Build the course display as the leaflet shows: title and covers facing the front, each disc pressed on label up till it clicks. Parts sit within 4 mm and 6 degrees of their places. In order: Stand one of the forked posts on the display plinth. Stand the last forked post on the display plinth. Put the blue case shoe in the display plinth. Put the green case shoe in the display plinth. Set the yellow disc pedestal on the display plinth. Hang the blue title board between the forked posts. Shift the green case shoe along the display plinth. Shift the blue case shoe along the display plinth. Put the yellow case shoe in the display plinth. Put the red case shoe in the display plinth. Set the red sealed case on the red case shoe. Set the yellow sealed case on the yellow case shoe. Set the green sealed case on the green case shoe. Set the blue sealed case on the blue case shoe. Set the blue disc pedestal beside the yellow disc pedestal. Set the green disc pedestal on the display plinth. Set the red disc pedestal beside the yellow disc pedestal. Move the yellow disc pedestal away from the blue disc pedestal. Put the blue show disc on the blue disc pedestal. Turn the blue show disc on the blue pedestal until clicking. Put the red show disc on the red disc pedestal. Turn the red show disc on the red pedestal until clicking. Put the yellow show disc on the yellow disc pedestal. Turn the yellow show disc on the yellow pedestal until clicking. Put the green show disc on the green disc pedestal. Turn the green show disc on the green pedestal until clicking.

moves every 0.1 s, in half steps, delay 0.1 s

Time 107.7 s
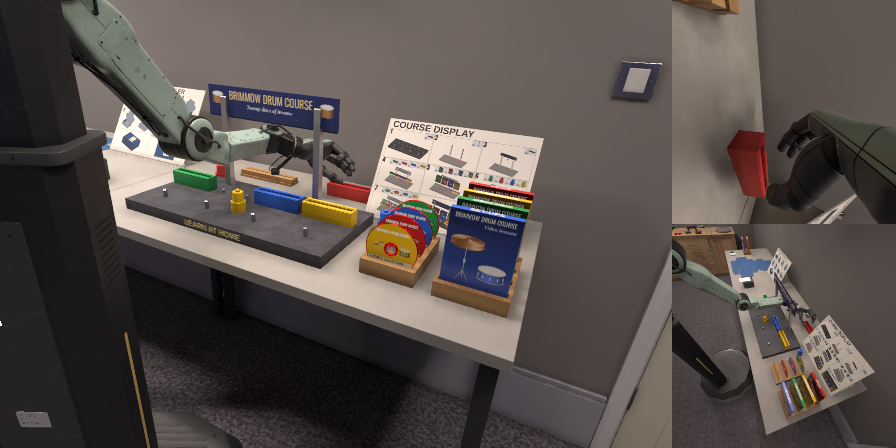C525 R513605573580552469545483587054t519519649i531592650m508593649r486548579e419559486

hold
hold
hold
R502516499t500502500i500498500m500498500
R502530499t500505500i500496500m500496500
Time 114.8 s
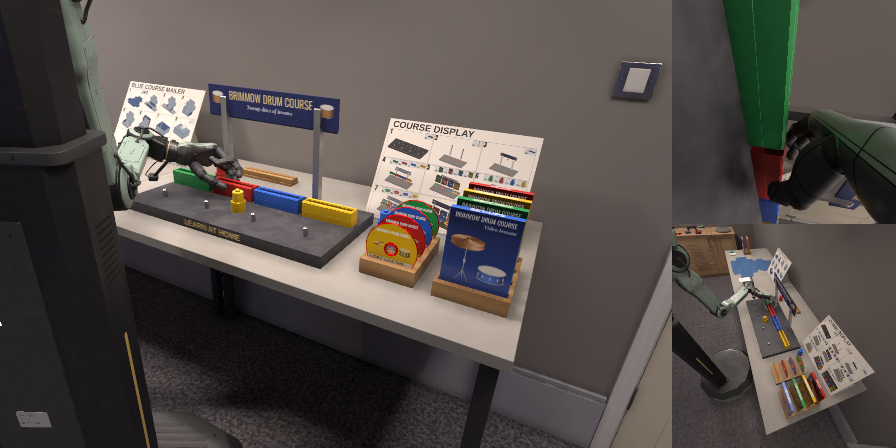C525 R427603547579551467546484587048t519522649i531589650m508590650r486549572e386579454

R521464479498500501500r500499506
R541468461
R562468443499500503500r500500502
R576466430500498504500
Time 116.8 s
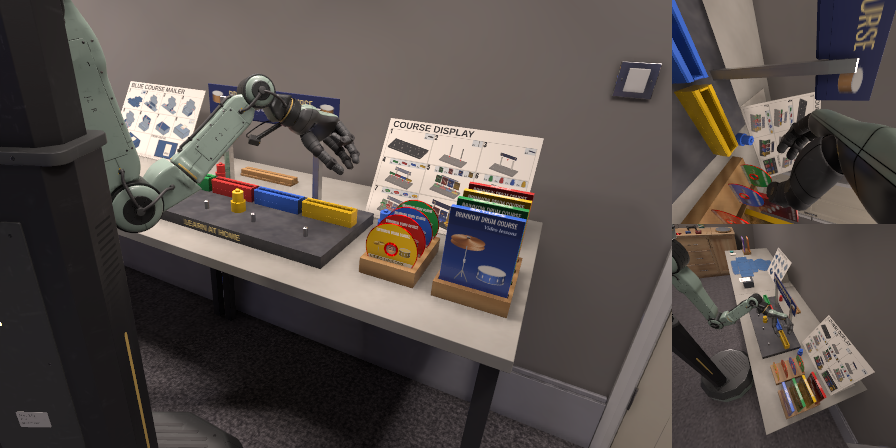C525 R517572492566567468546498589049t520522649i531589650m508590650r486548579e413579442

R618484461500500504500
R618484461500500504500
R618486461502500504500
R618486461502500504500
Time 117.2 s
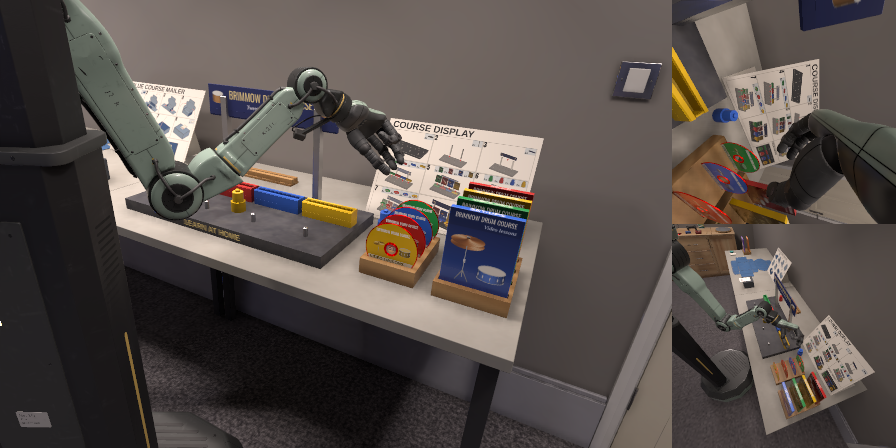C525 R543569483563570467546500589049t520522649i531589650m508590650r486548579e433572445

R618486461502500504500
R618486461503500503500
R617488462503500503500
R616488460
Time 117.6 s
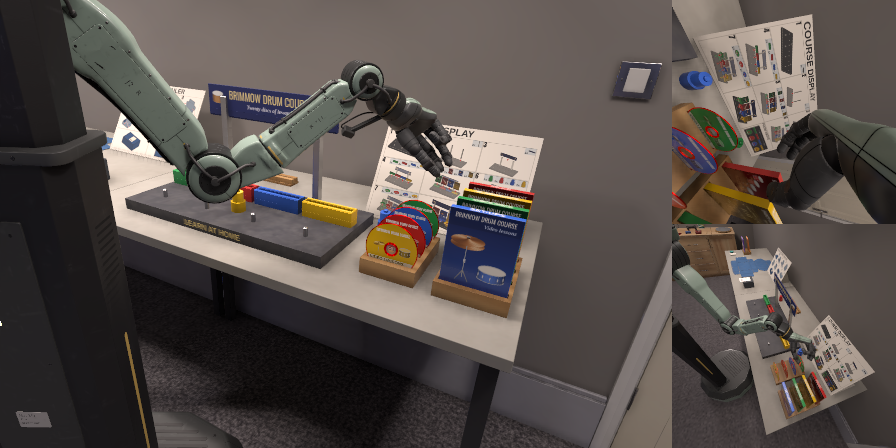C525 R568566474561573468547500588049t520522649i531589650m508590650r486548580e452561443

R605490465501500502500
R590492472501500502500
R566496481503500501500
R542502487
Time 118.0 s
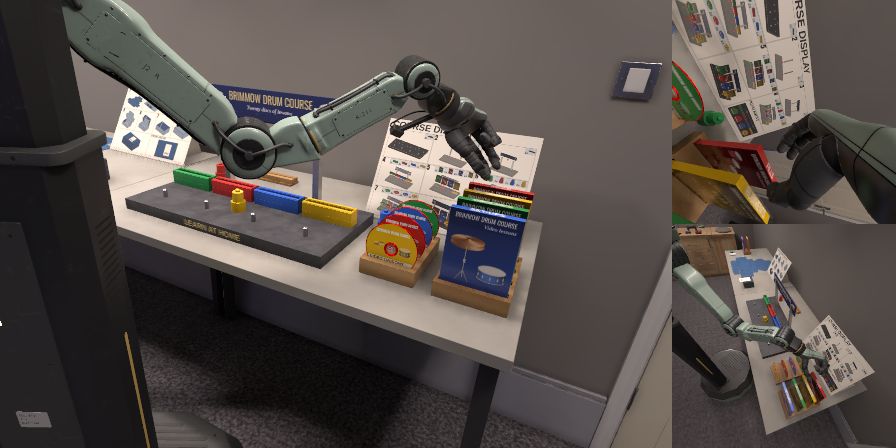C525 R590564466559574468547500588049t520522649i531589650m508590650r486548580e467548441

R522508494
R507510501
R499508503
hold
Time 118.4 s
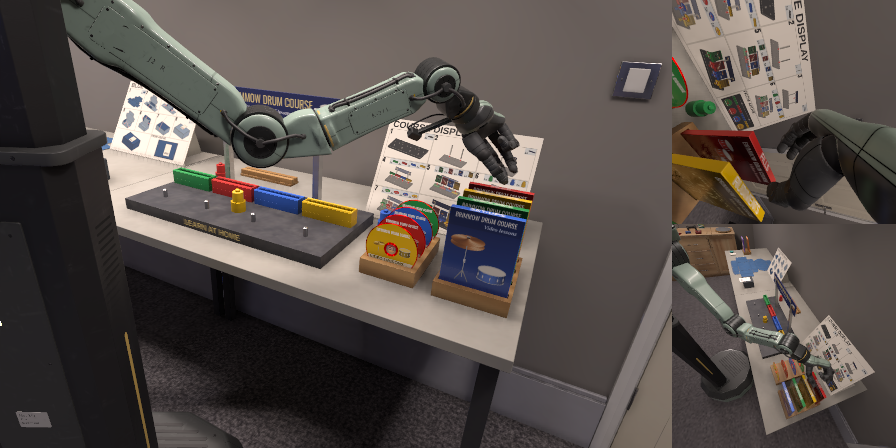C525 R594566465559574469547500588049t520522649i531589650m508590650r486548580e469546440

hold
hold
hold
R501502502t500503500i500497500m500497500
R501504502t500505500i500495500m500495500
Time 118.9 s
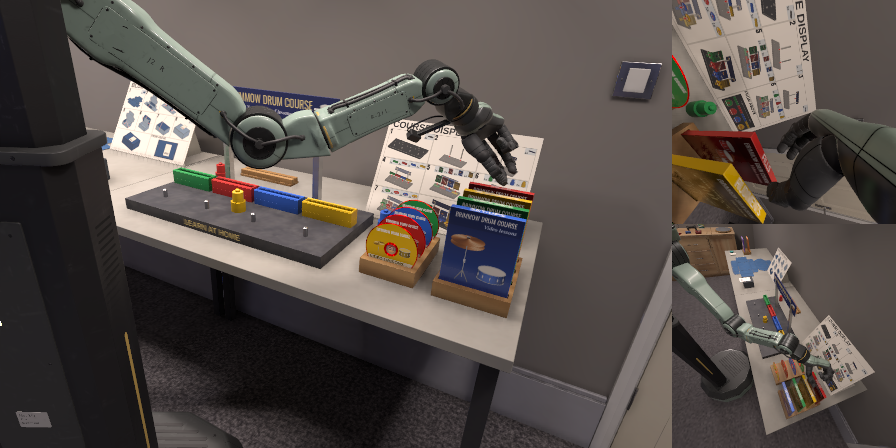C525 R594567465559574469547499588048t520522649i531589650m508590650r486548580e469546440

R501506502
R501506502t500504500i500495500m500495500
R500506500498500501500t500504500i500495500m500495500
R500506500i500495500m500495500
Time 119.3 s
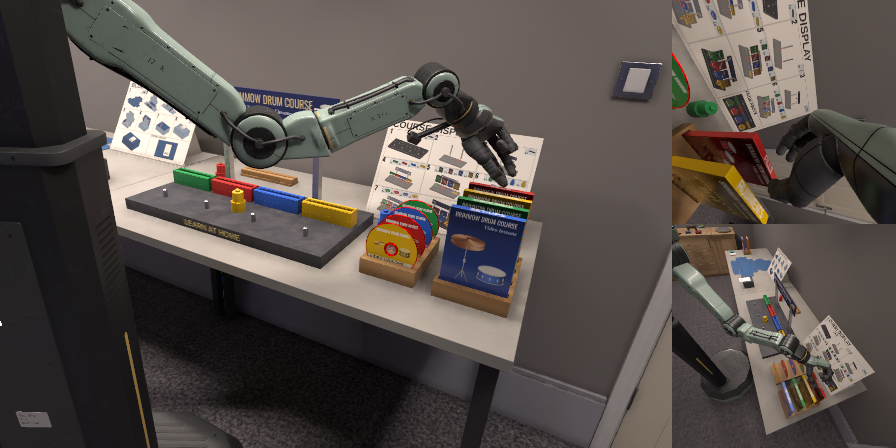C525 R595568465559574468547500588036t520528649i531583650m508583650r486548580e469546441

R498516501t500504500i500495500m501495500
R498528501t500504500i500495500m501495500
R500534500t500504500i500495500m500495500
R500534500t500504500i500495500m500495500
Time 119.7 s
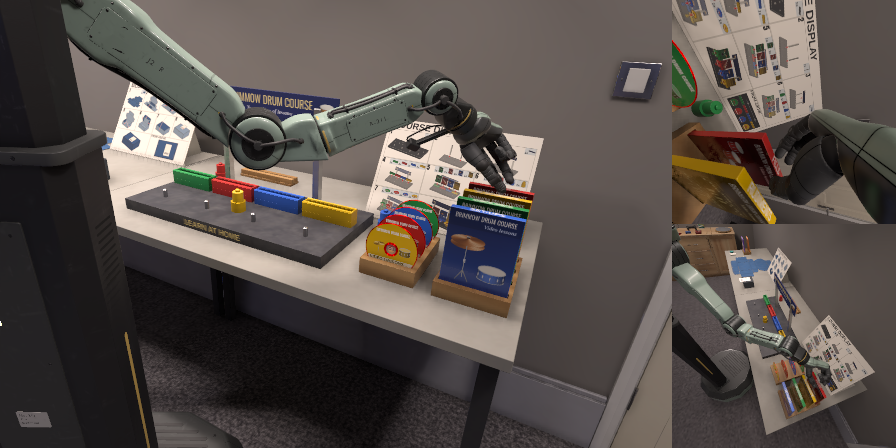C525 R595573465559574468547500588026t520532649i531576650m508577650r486548580e468547441

R500530500t499504500i500495500m500495500
R498524501t499504500i500495500m500495500
R498512501t500505500i500495500m500495500
Rt500505500i500495500m500495500
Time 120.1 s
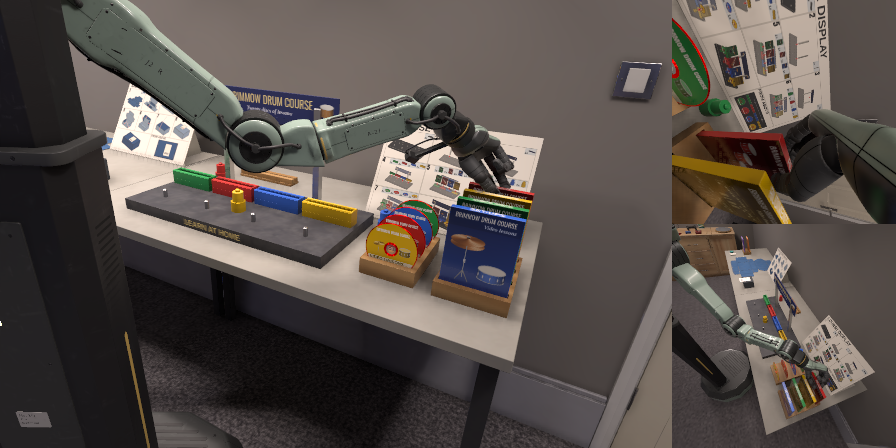C525 R595578465559574468547500588015t519537649i531570650m508571650r486548580e467549440

Rt500505500i500495500m500495500
Rt500500499i500499500m500495500
Rt500505499i499497499m500498499
Rt501512496i498495497m499496497r500500497
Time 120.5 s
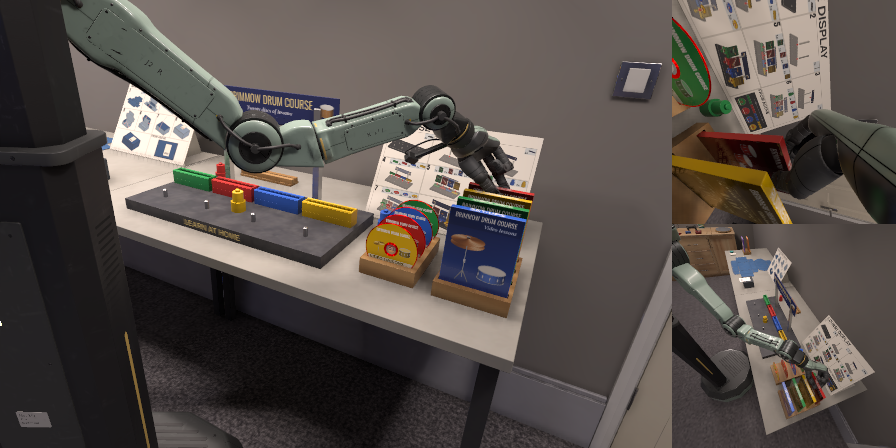C525 R595578465559574468547500588012t519537649i531568650m508567650r486548580e467549440

Rt502520494i498492497m499494496r500500496
Rt502520494i498492497m499493496
Rt502518494i499491497r500500497
Rt502517495r500500497
Rr500500497
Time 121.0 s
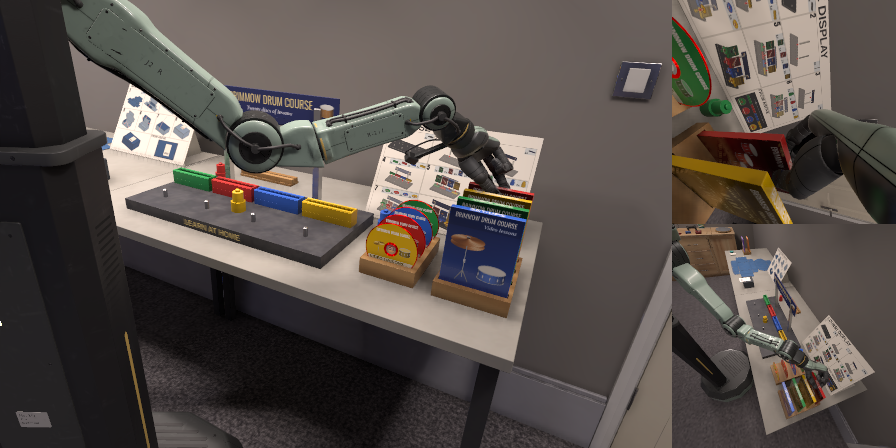C525 R595578465559574468547500588009t520540648i531568650m508568649r486549575e467549440

R500498500i498491497r500501497
Rr500501497
hold
Rr500501497
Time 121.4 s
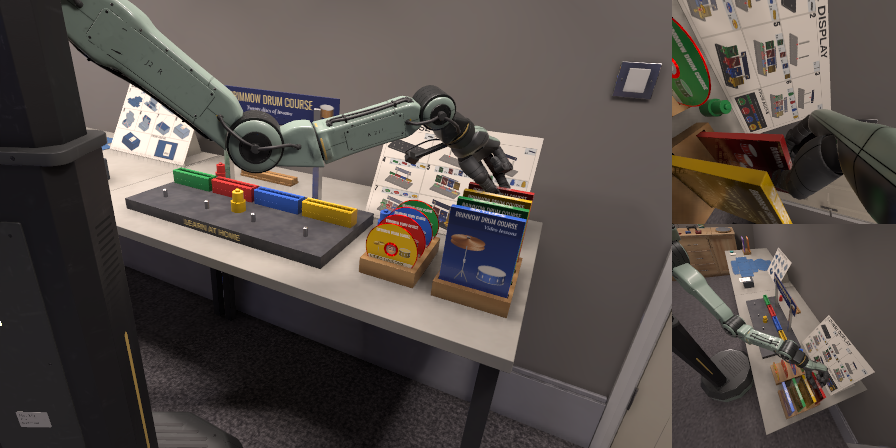C525 R595578465559574468547500588009t520540648i531568650m508568649r486550571e467549440

hold
R500490500
R500474500t501517495r500501498
R498458501
R496448502
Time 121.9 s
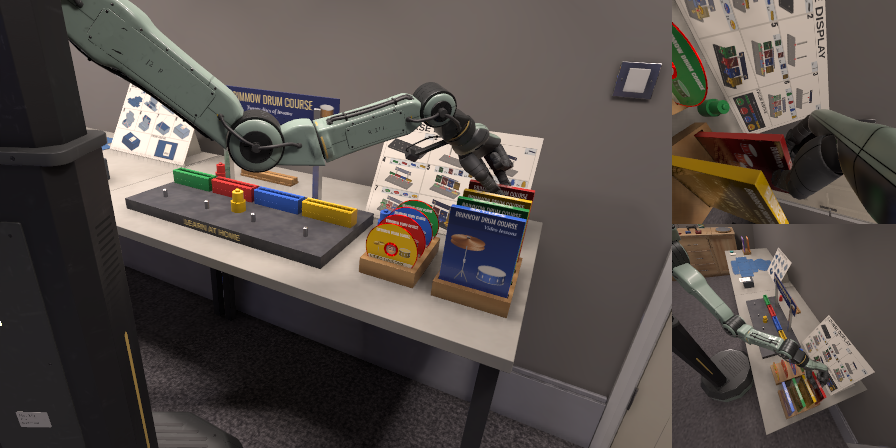C525 R595575465559574468547500588009t519540648i531568650m508568649r486551568e468548441

R486446513502498499500
R471448529505496497500
R454454548507494497500
R436460567510494493500
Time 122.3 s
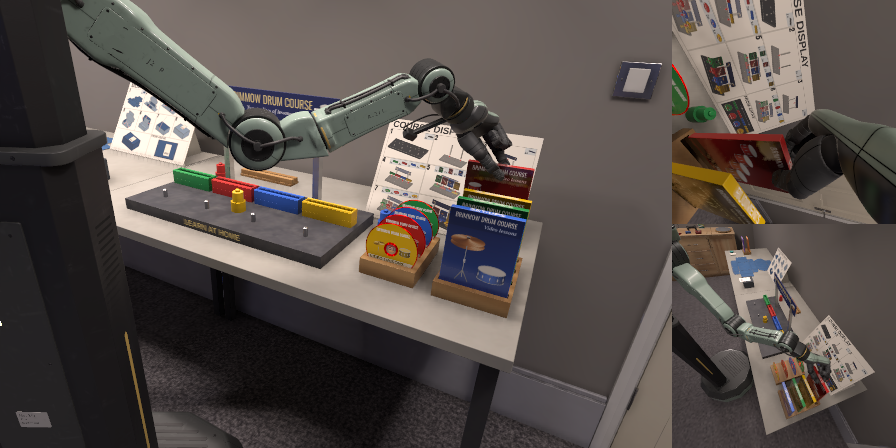C525 R590563470561574472545497589009t519540648i531568650m508568649r486551567e465550442

R420466579512492492500
R407474580512492492500
R398480569509494496500
R390486557505498497500
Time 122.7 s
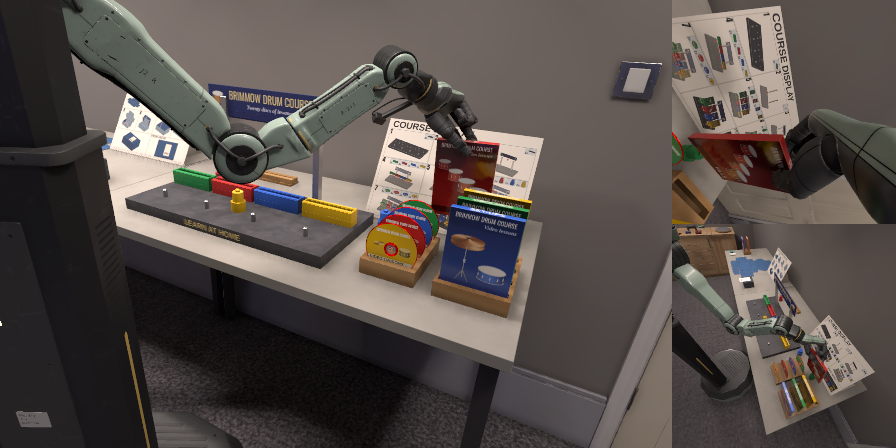C525 R572556487567572482539487591009t519540648i531568650m508568650r486551567e453560447

R382488546504500498500
R378490536503500501500
R377490528501502502500
R375494525499504503500
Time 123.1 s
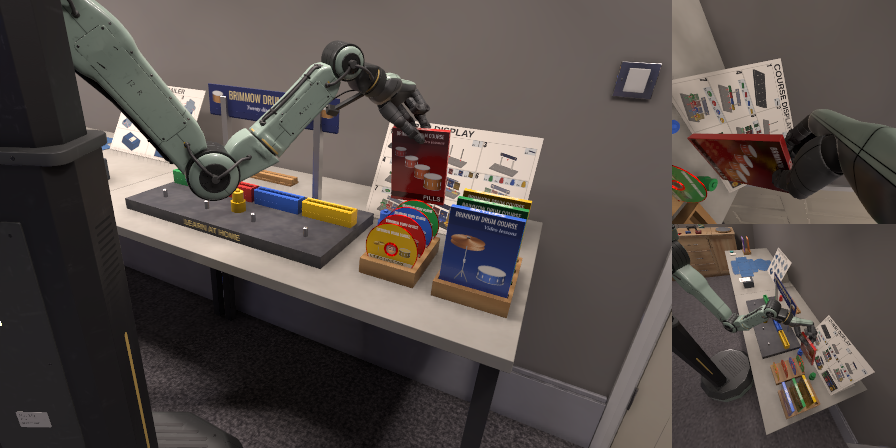C525 R547553496568572484539484591009t519540648i531568650m508568650r486551567e437569449

R375496520498504505500
R375494516498506505500
R372496515498506505500
R373498517495506504500
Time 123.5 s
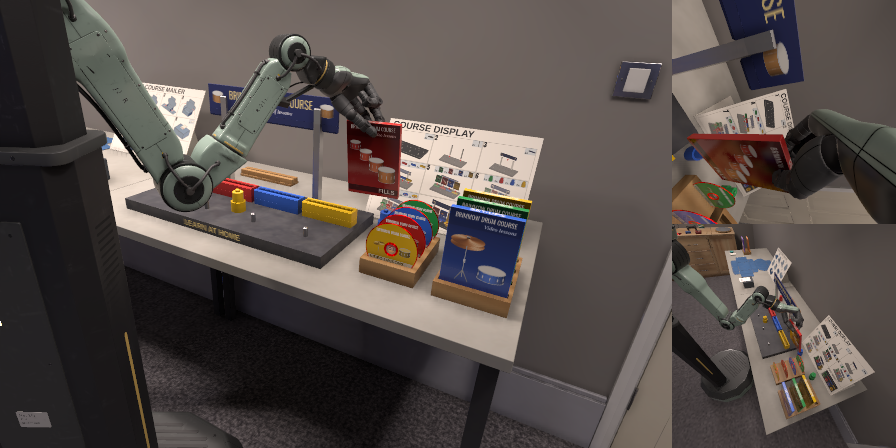C525 R519552501566573481542485590009t519540648i531568650m508568650r486551567e422575449

R376498522495504504500
R377498528495504504500
R379500534495504504500
R385504538495504504500
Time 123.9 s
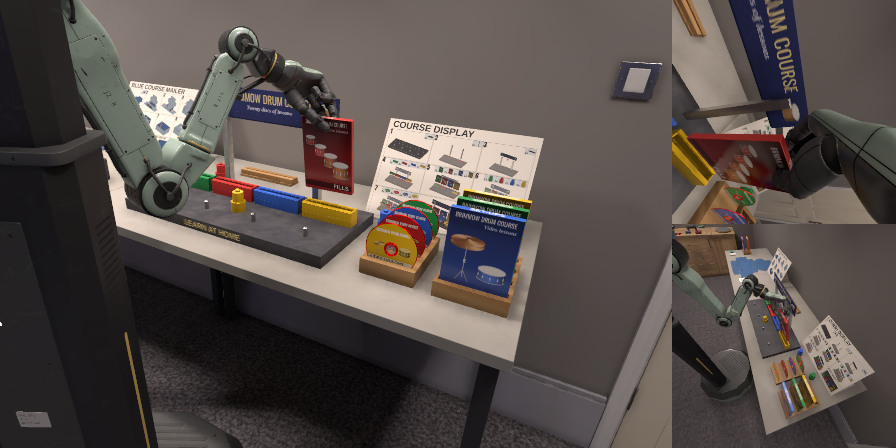C525 R492551506564574477545488589009t519540648i531568650m508568650r486551567e410578451

R392504543495504504500
R395504549495502504500
R396506557495502504500
R399510567494502505500
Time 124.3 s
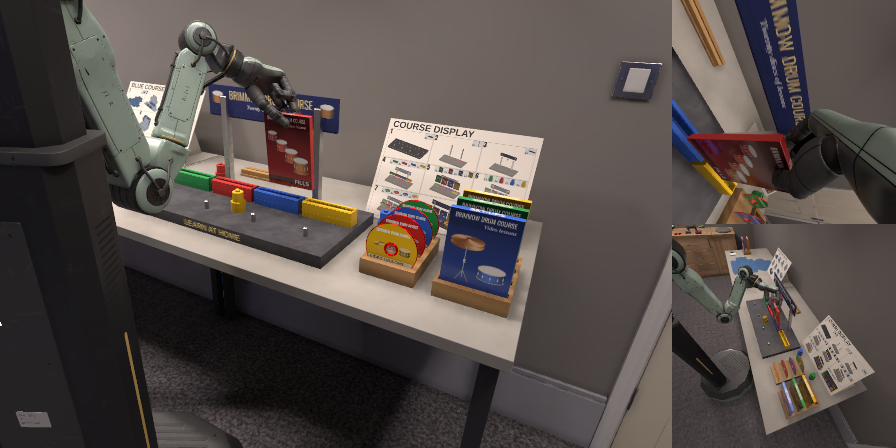C525 R468552515562574474547492588009t519540648i531568650m508568650r486551567e402578456

R398510576494500505500
R400512579495500504500
R404512579495500503500
R414512572495498503500
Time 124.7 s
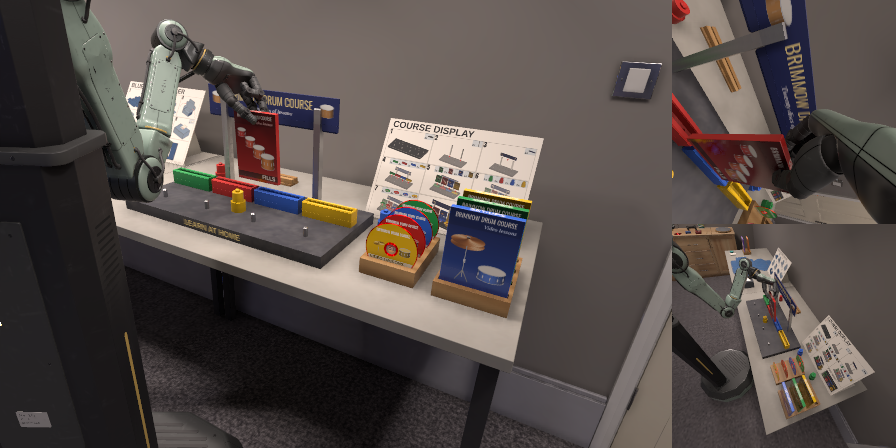C525 R446555531560574470547497588009t519540648i531568650m508568650r486551567e394575466

R426512563497498503500
R446512545497500503500
R465512529
R484512514
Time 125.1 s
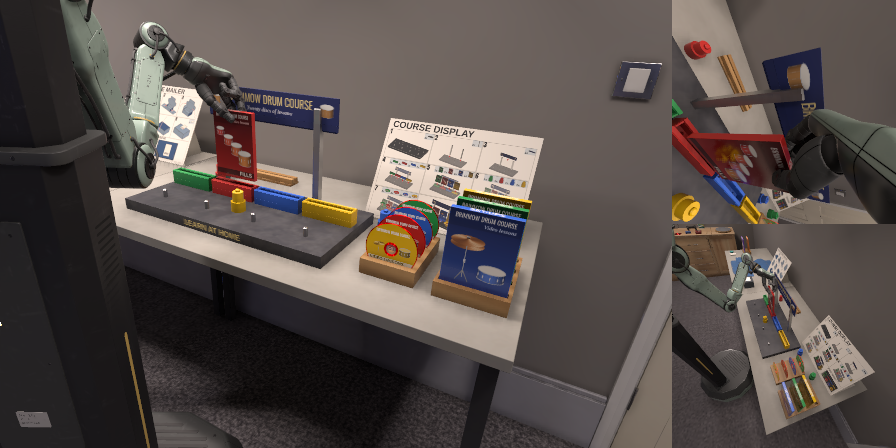C525 R432557544559574468548500588009t519540648i531568650m508568650r486551567e389572473

R495510504
hold
hold
hold
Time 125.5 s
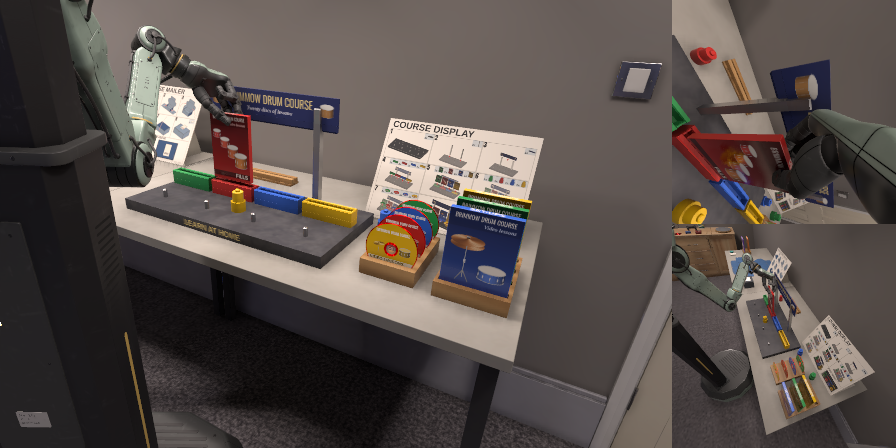C525 R431559545559574468547500588009t519540648i531568650m508568650r486551567e389572472

hold
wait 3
R496502502498498496500
R494504505498498492500
R492504506498500492500
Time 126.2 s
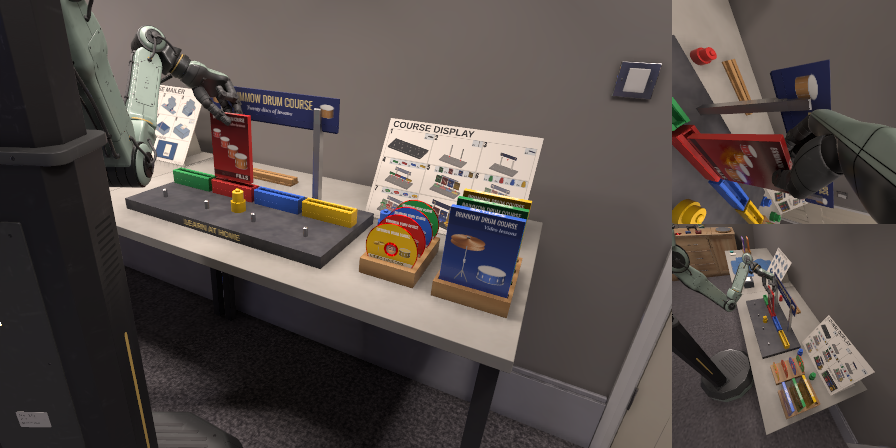C525 R430559545561573468546500589009t519540648i531568650m508568650r486551567e388572472

R492504506498500492500
R495510504
R498516501
R498512501501500502500
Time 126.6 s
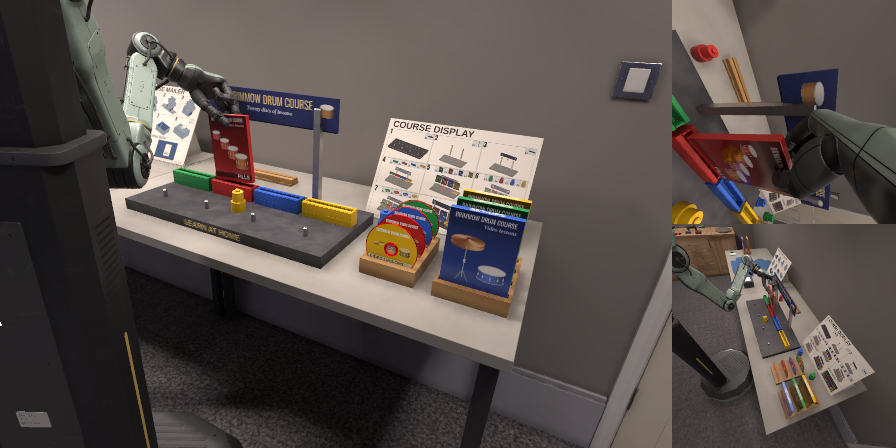C525 R429561546564570468546498589009t519540648i531568650m508568650r486551567e388573470

R496506502502500504500
R504506498503500507500
R511510495506500508500
R512514492505500506500
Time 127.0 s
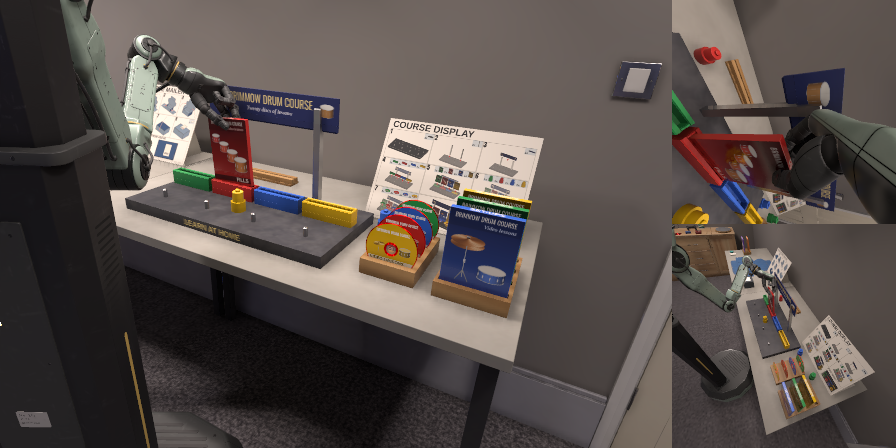C525 R429563546561573469546499589009t519540648i531568650m508568650r486551567e389574469

R508516494502500504500
R505518497
R502518499
R500510500
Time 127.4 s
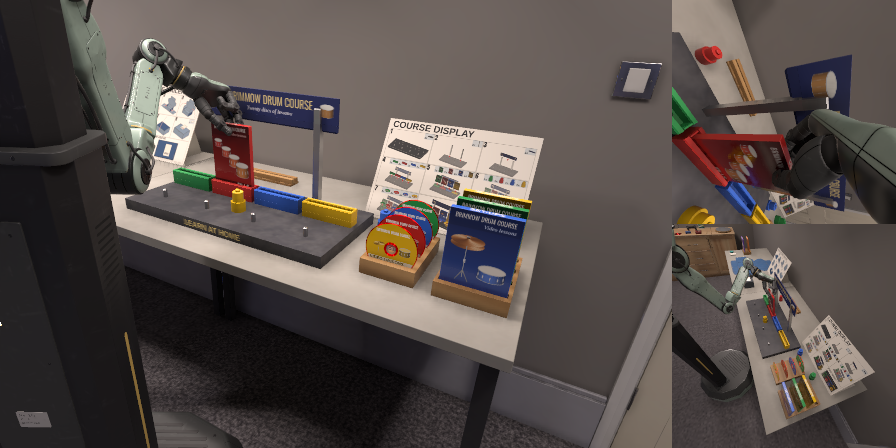C525 R431567545559575470547498588009t519540648i531568650m508568650r486551567e390575466

R500502500
hold
hold
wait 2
R500502500
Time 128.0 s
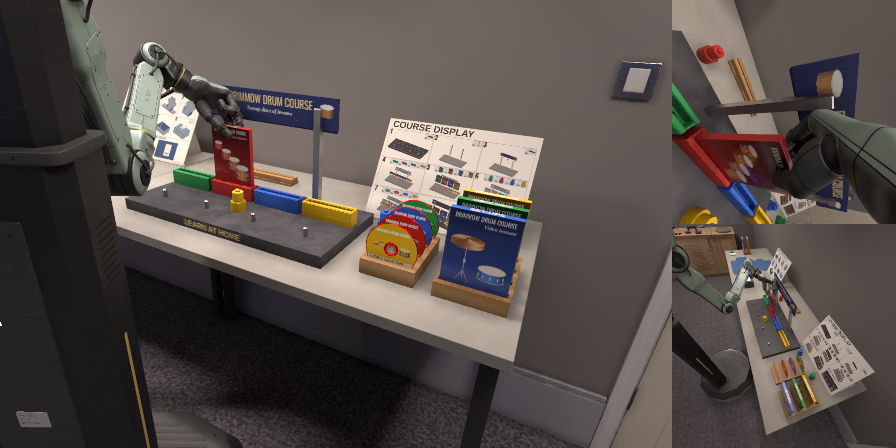C525 R431568545559575470547498588009t519540648i531568650m508568650r486551567e390575466

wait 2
Rt502513496i498493497m500494497
R502500499t501504499i499498499m500498499
R502498499t500499500i500501500m500501500
hold
R500498500t500499500i500501500m500501500
R500494500i500501500m500501500
R500486500t500497500i500503500m500503500
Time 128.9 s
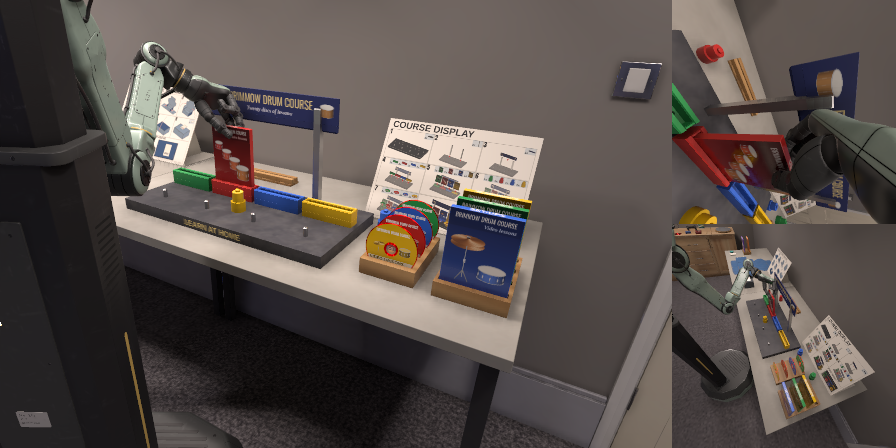C525 R431568545559575470547498588013t519538649i531570650m508570650r486551567e390575466

R500478500t500493500i500508500m500507500r500499504
R500468500t500492500i500510500m500510500r500497507
R500460500t501495500r500498509
R507456492501500502500t501499500r500499507
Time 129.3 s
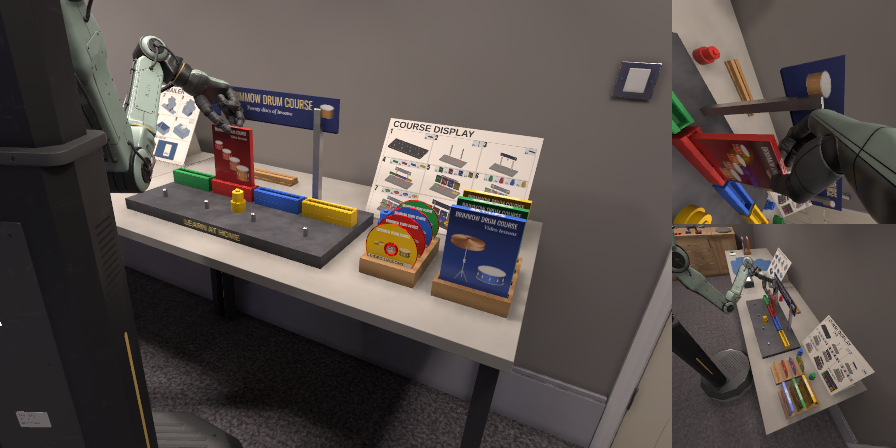C525 R431562545559575470546498589028t519531649i531578650m508578650r486549572e389573470

R518458483r500500505
R539468465501500502500t500501500r500500503
R557478447503500503500r500500502
R576486430504500505500
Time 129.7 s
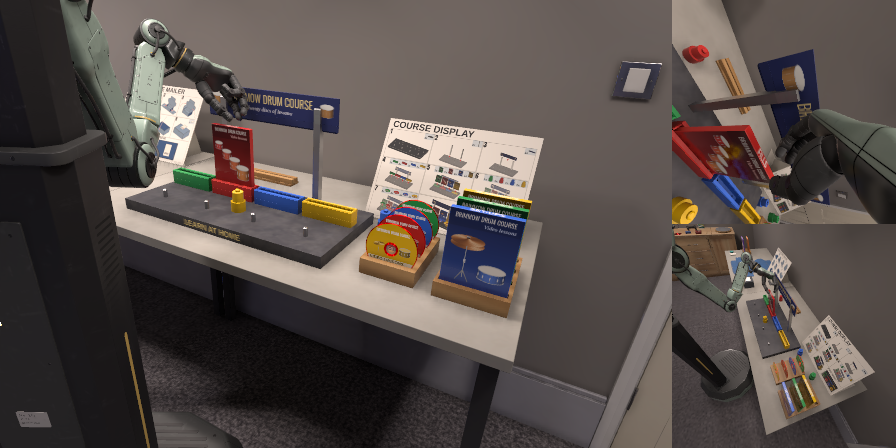C525 R437554540558576471546498589030t520531649i531580650m508581650r486549579e393573470

R588490420504500505500r500500501
R590494419504500505500
R586496423504502505500
R582498429503502505500
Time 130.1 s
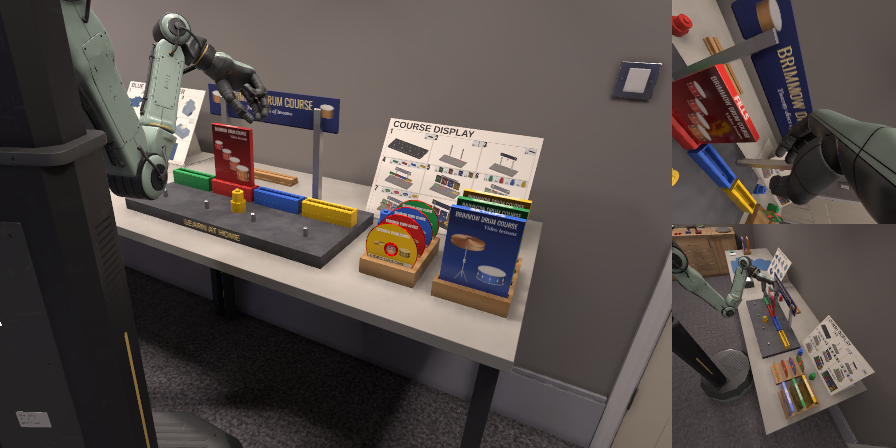C525 R456552522555580475546496589030t519532649i531580650m508581650r486549580e402576461

R582500434503500505500
R581502436503500505500
R581500443504500505500
R581500447504500505500
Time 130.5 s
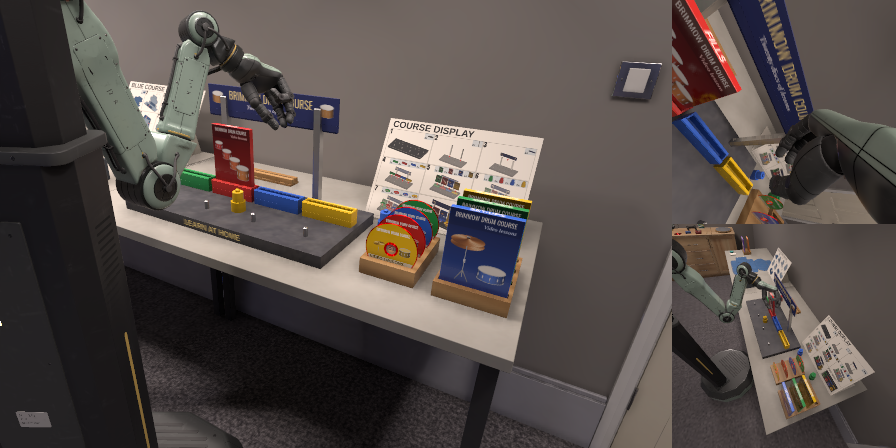C525 R474553508551583477546496589030t519532649i531580650m508581650r486549580e411577455

R584502448503500505500
R587502451503500507500
R594504455504500509500
R603504455504500509500
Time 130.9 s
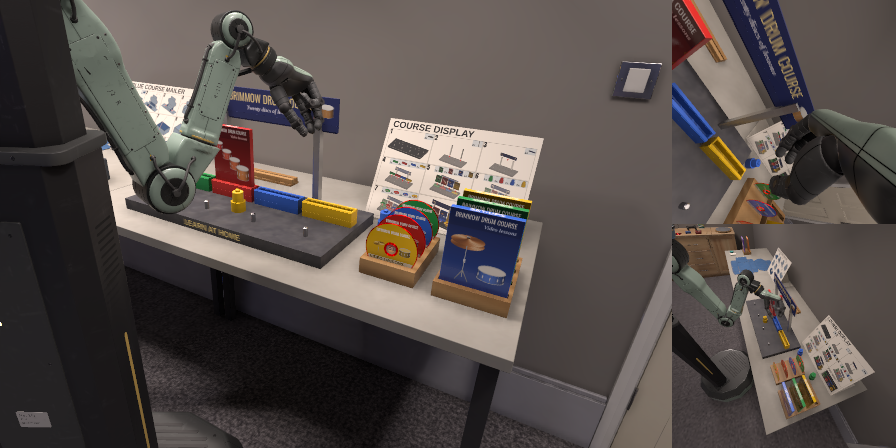C525 R492553497546586480546496589030t519532649i531580650m508581650r486549580e422575451

R609506454502500510500
R616508455503500512500
R618508454505500511500
R617510453504500509500
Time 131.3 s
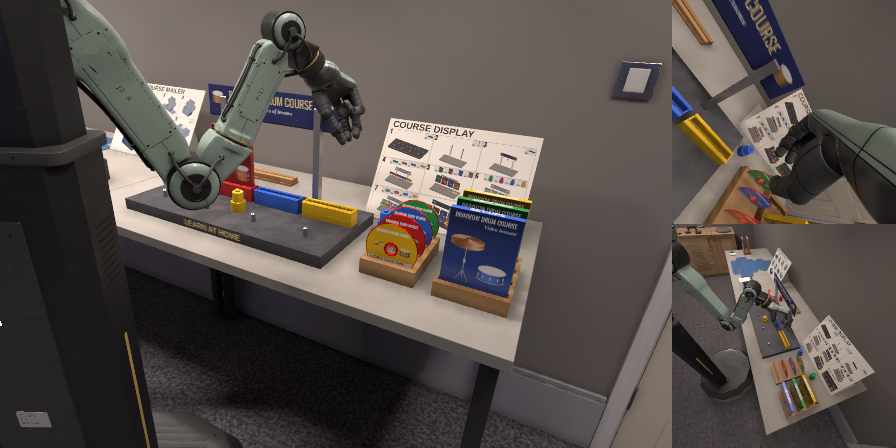C525 R517555487538591482546498589030t519532649i531580650m508581650r486549580e439569447

R616510451503500507500
R616510451503500507500
R615512449503500507500
R611514449504500505500
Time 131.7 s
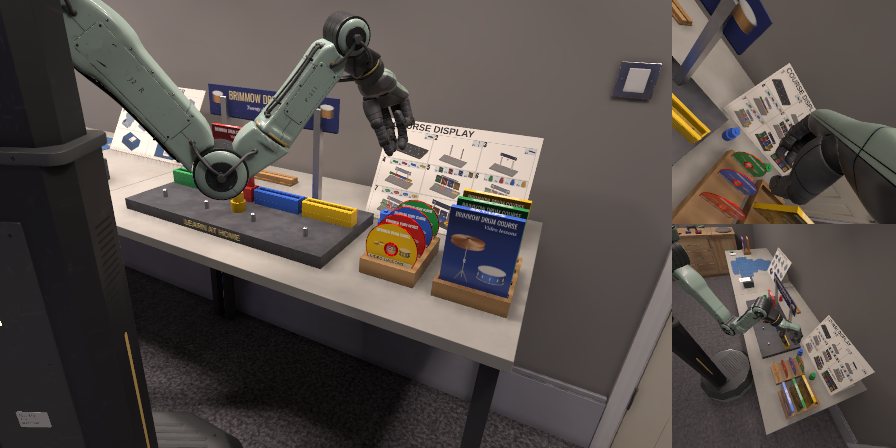C525 R542558476531594484546500589030t519532649i531580650m508581650r486549580e455559441

R609512450503500503500
R603512450502502504500
R597512453502502504500
R589512459
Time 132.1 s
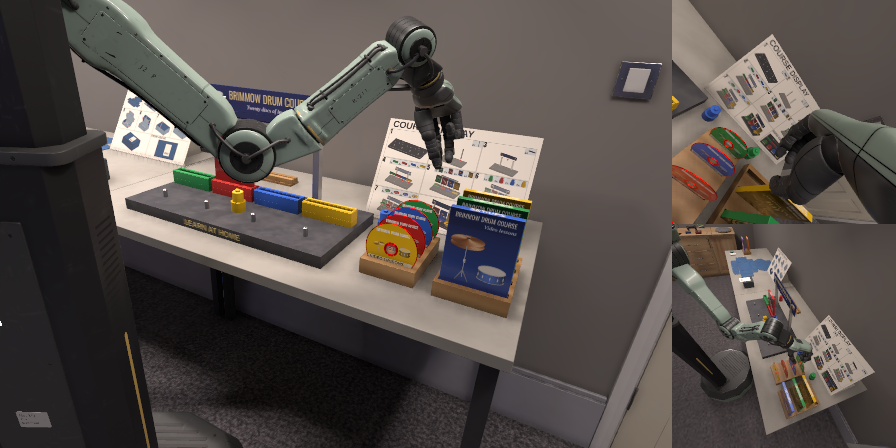C525 R565561464526596486547500589030t519532649i531580650m508581650r486549580e469547434

R582512462503500501500
R571512467501500502500
R560510472500500500500
R546510481500500500500
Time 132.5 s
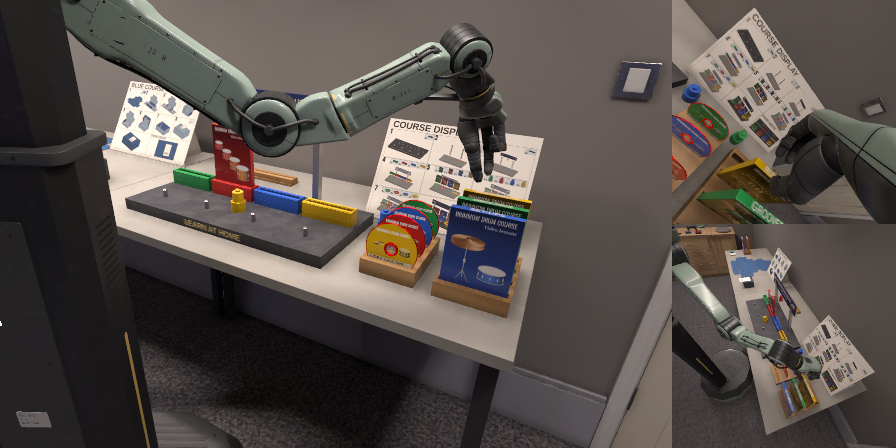C525 R582563455523597488546500589030t519532649i531580650m508581650r486549580e479533430

R532510488
R518510496
R505514502
R500510504
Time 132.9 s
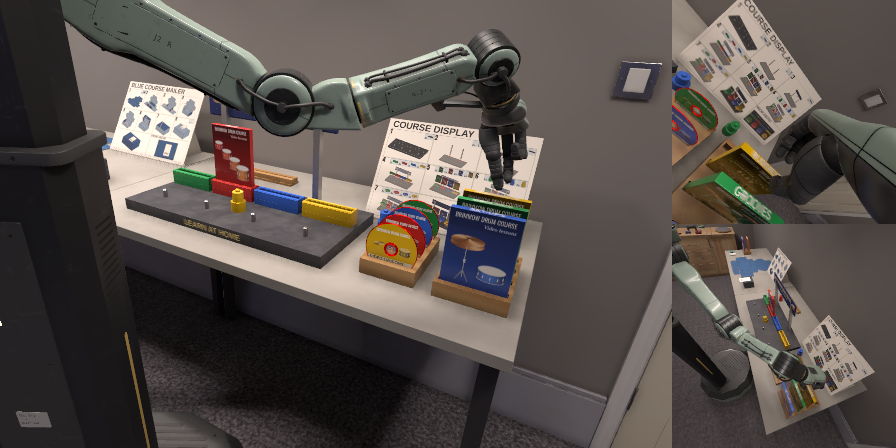C525 R588566452523597488547500588030t519532649i531580650m508581650r486549580e482529429

hold
hold
hold
hold
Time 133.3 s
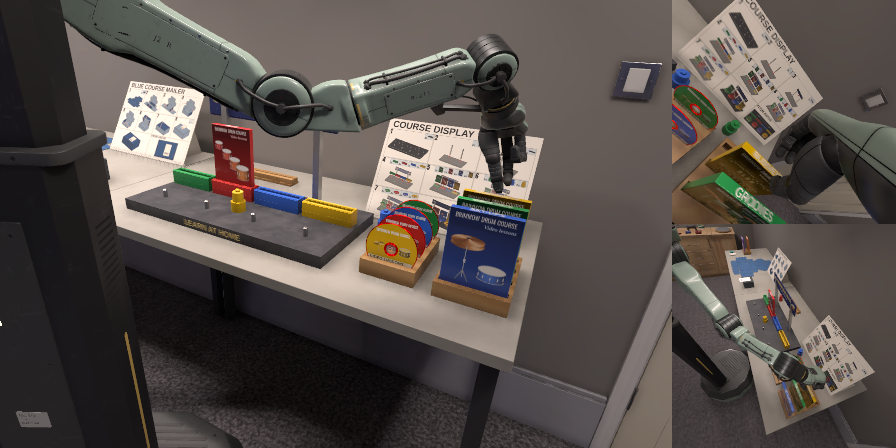C525 R588567453523596488546500589030t519532649i531580650m508581650r486549580e482529429

R500500500
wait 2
R497514499t500502500i500498500m500498500
R497530499503502501500t500505500i500494500m500495500
R499538498m500495500
R500536500500500500500t500504500i500494500m500495500
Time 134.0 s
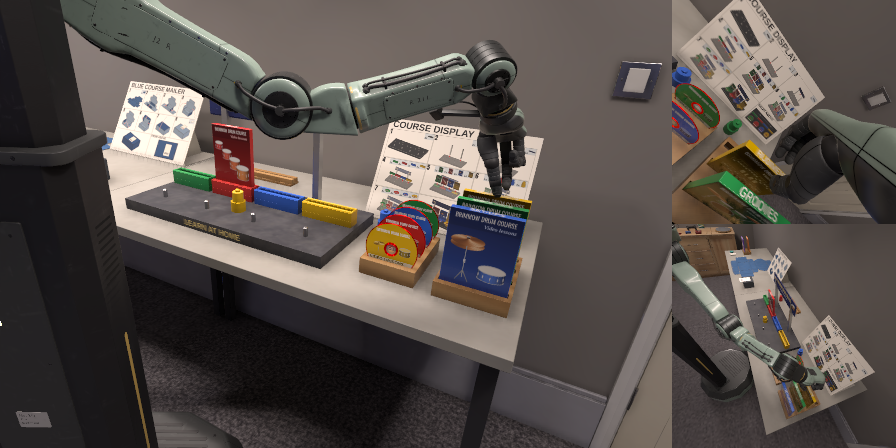C525 R588571453522597489547500588024t520534649i531577650m508578650r486549580e481531429

R500532500t500504500i500494500m500495500
R500524500t500504500i500494500m500495500
R498512501t500504500i500494500m500495500
R498504501t500504500i500494500m500495500
